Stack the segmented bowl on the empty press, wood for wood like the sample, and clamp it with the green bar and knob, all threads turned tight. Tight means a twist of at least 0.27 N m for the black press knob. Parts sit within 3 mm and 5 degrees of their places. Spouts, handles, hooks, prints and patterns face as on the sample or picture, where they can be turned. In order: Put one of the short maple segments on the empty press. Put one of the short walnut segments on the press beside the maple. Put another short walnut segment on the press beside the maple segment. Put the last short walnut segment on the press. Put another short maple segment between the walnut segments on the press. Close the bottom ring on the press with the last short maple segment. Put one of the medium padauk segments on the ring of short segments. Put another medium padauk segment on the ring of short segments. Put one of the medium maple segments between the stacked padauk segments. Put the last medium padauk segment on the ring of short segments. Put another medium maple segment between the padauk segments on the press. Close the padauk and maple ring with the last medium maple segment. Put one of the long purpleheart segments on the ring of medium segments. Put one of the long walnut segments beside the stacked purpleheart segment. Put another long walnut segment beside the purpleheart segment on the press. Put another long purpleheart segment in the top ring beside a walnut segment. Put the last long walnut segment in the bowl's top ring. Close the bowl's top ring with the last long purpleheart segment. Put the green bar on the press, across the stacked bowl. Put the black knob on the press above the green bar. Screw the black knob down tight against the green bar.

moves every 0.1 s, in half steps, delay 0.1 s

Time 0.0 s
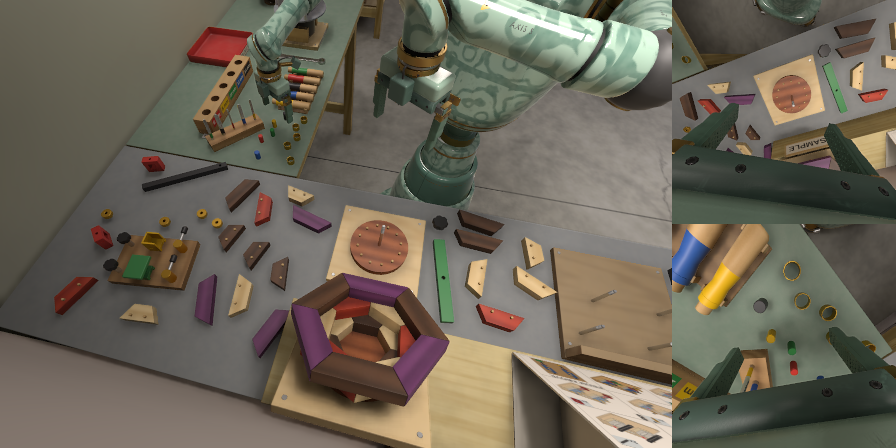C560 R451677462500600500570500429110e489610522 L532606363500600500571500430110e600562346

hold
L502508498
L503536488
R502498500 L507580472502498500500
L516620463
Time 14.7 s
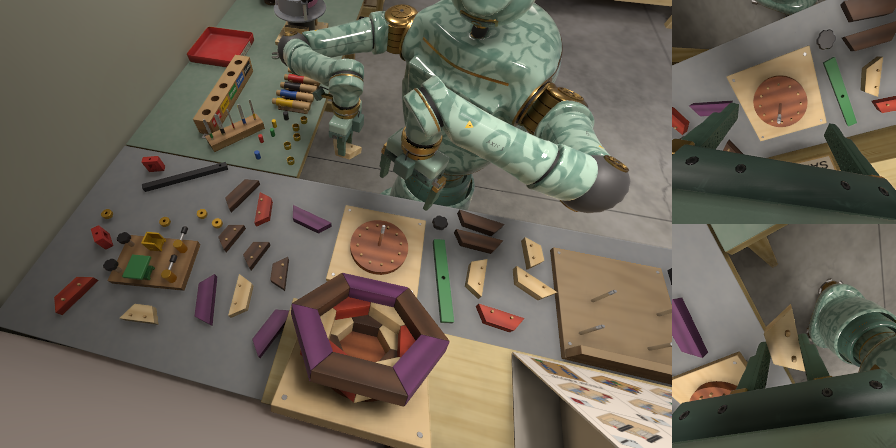C560 R505667412500600500539500592036e469632472 L538640354500600500571500430110e604602332

B507491518
B509488524
B511486530
B513483536
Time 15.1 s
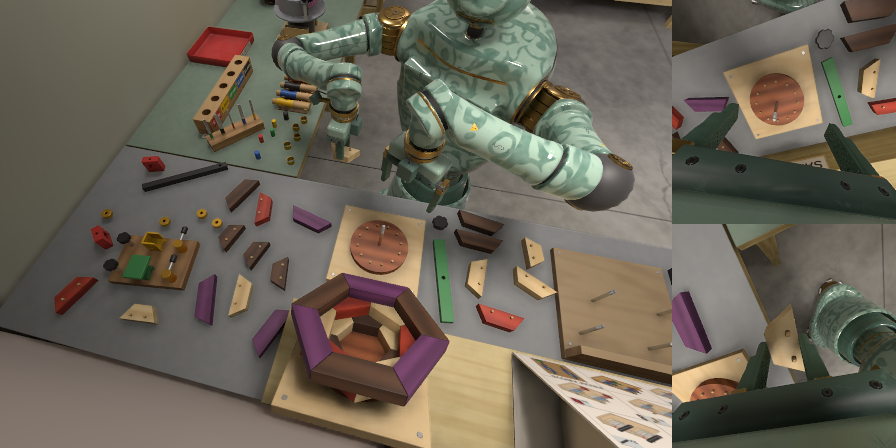C560 R503667408500600500535500594036e465632466 L539640352500600500575500433110e606602333

B516481541
B518478545
B519476549
B520475553
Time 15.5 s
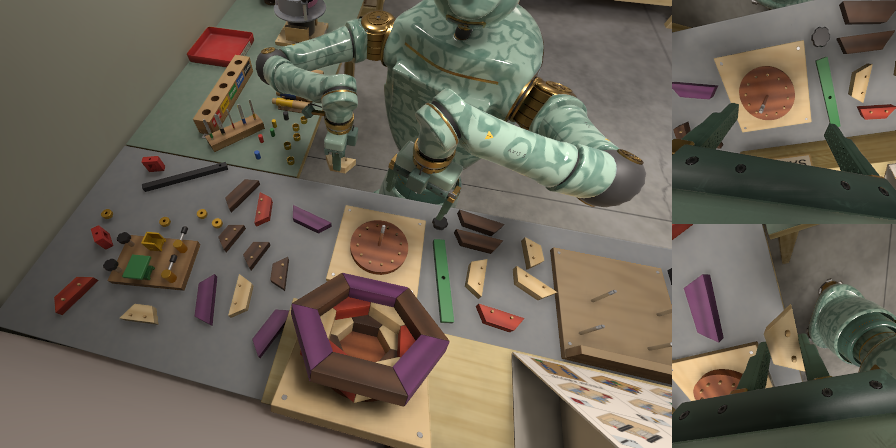C560 R500667398500600500523500597036e455632450 L543640346500600500582500443110e611602335

B522474556
B523472558
B523471560
B524471562
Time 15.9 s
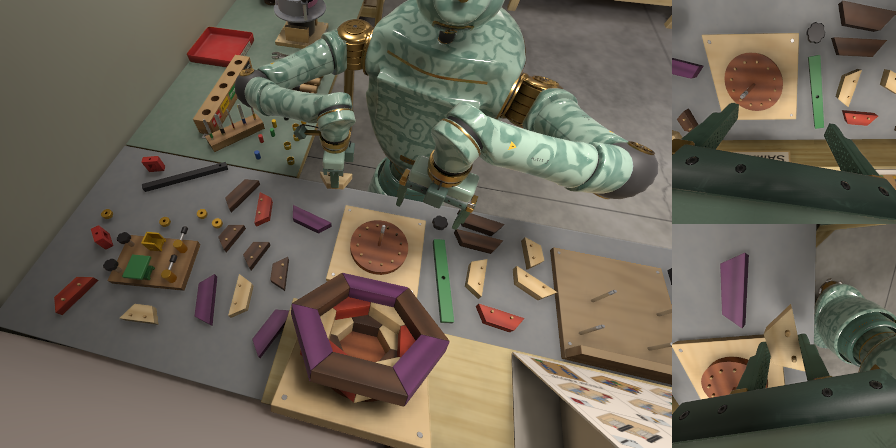C560 R498667383500600500507500600036e445632427 L549640339500600500590500457110e618602339

B524471562
B524471562
B524471561
B524472559
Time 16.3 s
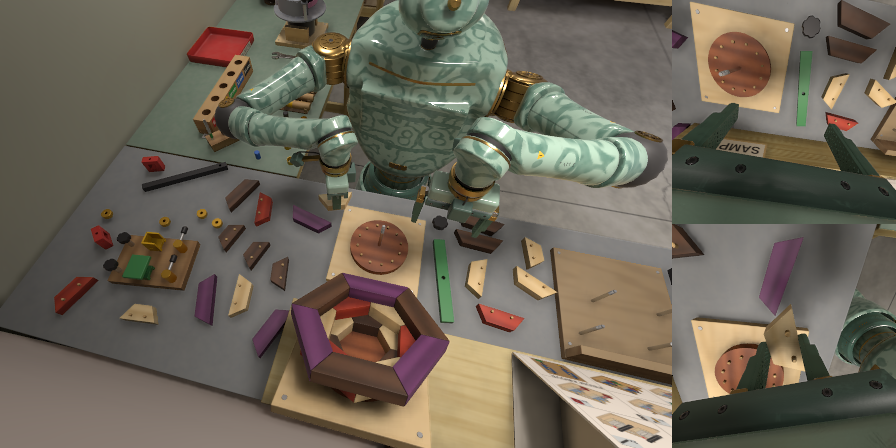C560 R499667366500600500488500599036e438632400 L557640332500600500597500475110e625602346

B522473557
B521474555
B520475551
B518477547
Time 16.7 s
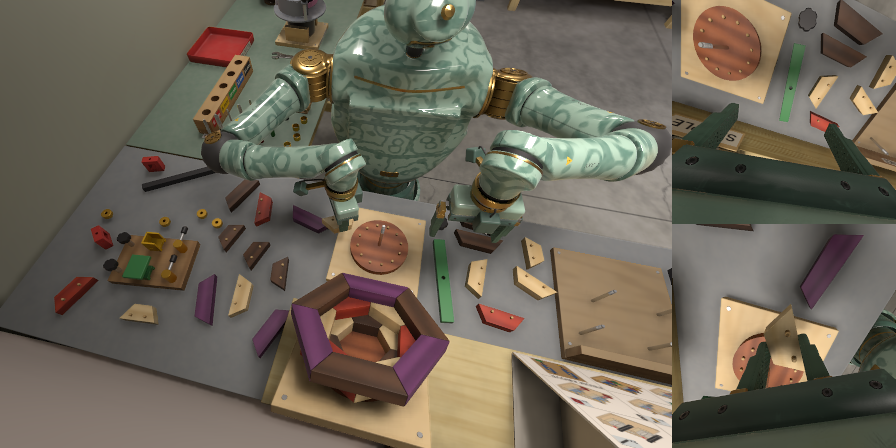C560 R503667350500600500471500596036e437632373 L565640327500600499600500492110e630602352

L500500500502500500500 B517479543
B515482538
B512485533
B510487528
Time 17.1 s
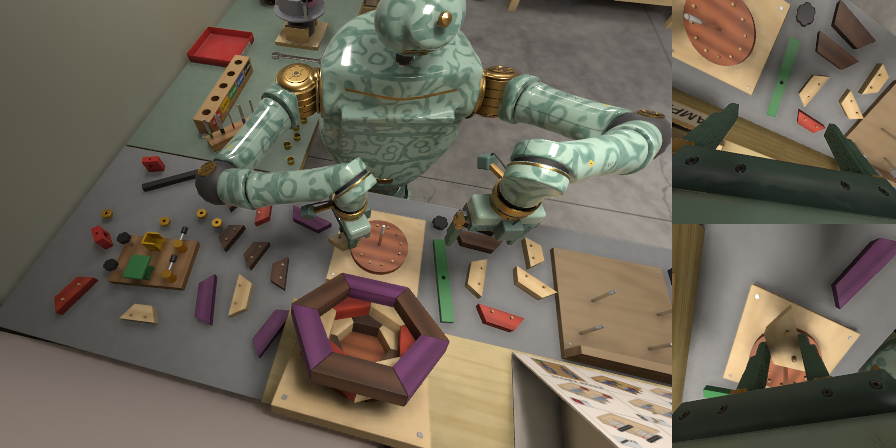C560 R507667339500600500458500591036e439632353 L572640324500600500600500505110e633602358

B508489522
B506492515
B503496508
hold
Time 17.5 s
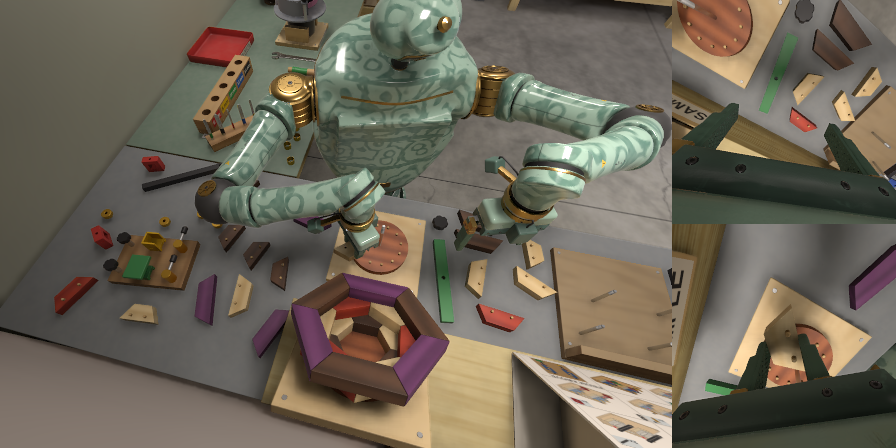C560 R510667333500600500452500588036e441632343 L576640323500600500599500512110e634602361

hold
hold
hold
R506492496500508500500
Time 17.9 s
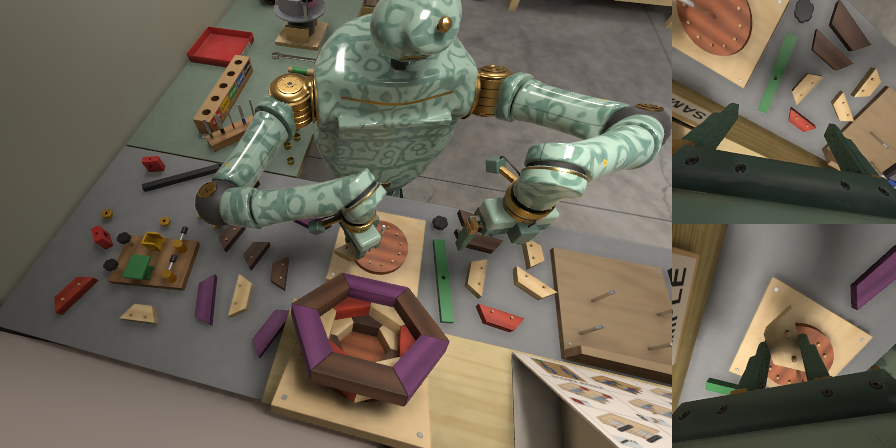C560 R510667333500600500452500588036e441632342 L576640323500600500599500513110e635602361

R514484491500518500500
R529474487500534500500
R543468486500550500500
R550464490500560500500
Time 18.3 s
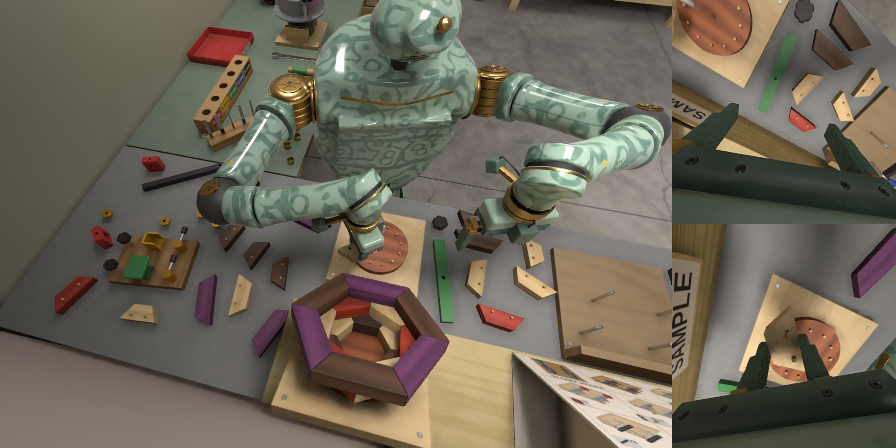C560 R513664331500600500465500594036e444628341 L576640323500600500599500513110e635602361

R554462496500566500500e549444490
R552460504500568500500e548444494
R549462512500568500500
R549468518498570500500
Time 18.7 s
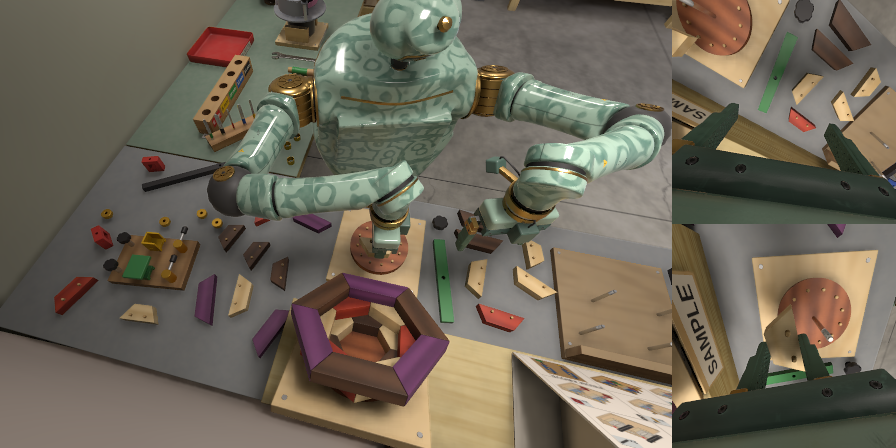C560 R525656330500600500512500599036e455615338 L576640323500600500599500513110e634602361

R547472524498570500500
R543478532500568498500
R540488538500568498500e534458510
R536506544500570500500
